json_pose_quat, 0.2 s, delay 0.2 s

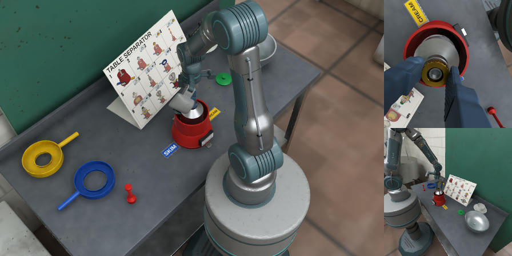R 354 -187 210, -4 7 -100, -47 88 8, 36. Base. Camera -122 645 1442, 28 -49 -82, -87 -49 0
{"arm": {"position": [0.354, -0.187, 0.210], "rotation": [0.011, 0.241, -0.970, -0.036], "gripper": 0.036}, "base": [0.000, 0.000, 0.000]}

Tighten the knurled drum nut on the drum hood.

{"arm": {"position": [0.368, -0.187, 0.210], "rotation": [-0.010, -0.202, -0.979, -0.040], "gripper": 0.033}}
